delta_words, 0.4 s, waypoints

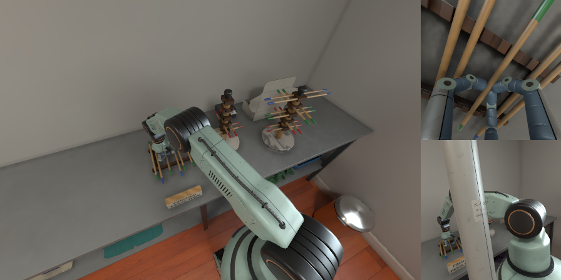R -263 754 505, 0 100 0, -92 0 -39, 7, tips 0 -16 133, 8 6 131, -7 6 131. Base. Head -22 50. Camera 766, 0 77 64, 100 0 0

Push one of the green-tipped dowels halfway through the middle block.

R right 11 up 37 away 1 tipaway 1 cw 6 tipleft 1 close 7t500504498i498497498m503497497 B500500500
